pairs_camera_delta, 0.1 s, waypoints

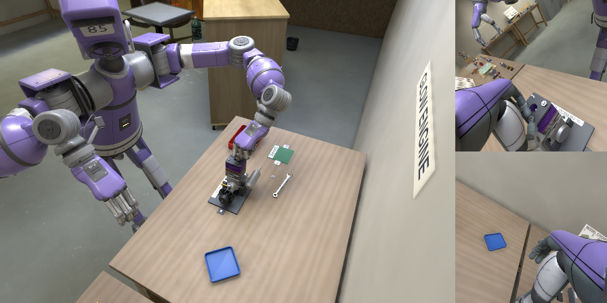R -256 127 654, 0 74 68, 78 42 -46, 69, tips 15 5 125, 21 89 125, 4 89 126, -12 89 122. L 57 20 918, 1 73 68, 79 -43 44, 5, tips 19 -33 106, 18 -61 109, 6 -45 63, -10 -43 55. Base. Camera 796, -1 -74 -68

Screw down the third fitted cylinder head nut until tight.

R: position x=+0 y=+1 z=+0 rotation rx=-0.1 ry=-0.2 rz=-0.5 grip=+1 thumb thumb_x=+0 thumb_y=+0 thumb_z=+0 index index_x=+0 index_y=+0 index_z=+0 middle middle_x=+0 middle_y=+0 middle_z=+0 ring ring_x=+0 ring_y=-1 ring_z=+0 | L: position x=+0 y=+0 z=+0 rotation rx=-0.6 ry=-26.5 rz=-24.5 grip=+1 thumb thumb_x=-1 thumb_y=+0 thumb_z=+0 index index_x=+0 index_y=-1 index_z=-1 middle middle_x=+0 middle_y=+2 middle_z=+7 ring ring_x=+0 ring_y=+3 ring_z=+6 | base forward=+0 left=+0 turn_left=+0.1
